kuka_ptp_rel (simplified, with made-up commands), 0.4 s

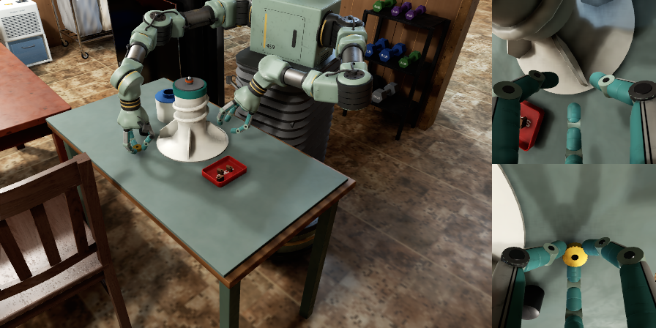R joints 92 21 -110 53 -103 89 -128, 645 -212 791, 0 0 -100, 67 -74 0, 22, tips 0 -18 146, 17 9 146, -17 10 145. L joints 87 30 -99 133 -149 73 -54, 418 -11 845, 33 -47 -82, -82 -57 0, 43, tips 0 30 146, 25 -15 146, -26 -15 147. Torso joints 272. Base. Camera 1353 663 1550, -67 -43 -61, -56 83 3

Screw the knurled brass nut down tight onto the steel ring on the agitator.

R: PTP_REL {A1 1.22, A2 0.37, A3 -0.18, A4 1.06, A5 0.14, A6 0.95, A7 -0.90}
R: GRIP(7.4)
L: GRIP(43.7)
